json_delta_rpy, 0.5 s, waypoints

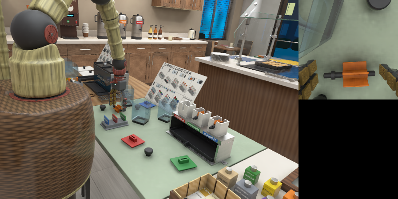R 566 280 788, -1 -1 -100, -2 -100 1, 112. Base. Camera -195 -728 1337, 67 65 -36, 72 -69 8

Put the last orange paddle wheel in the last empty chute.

{"arm": {"position": {"x": -1.9, "y": -1.0, "z": -6.2}, "rotation": {"roll": 0.5, "pitch": -0.3, "yaw": 0.0}, "grip": 0.63}}
